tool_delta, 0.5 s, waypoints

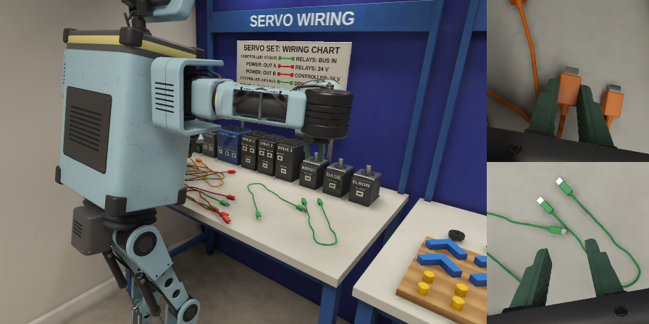R 241 344 1018, 16 95 26, 85 1 -53, 36. L -264 518 1519, -26 87 42, 85 0 52, 20. Base. Camera 566, 1 34 94, 100 -2 0

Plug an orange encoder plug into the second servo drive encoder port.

R500500500 L448528327476503541480 B500500500
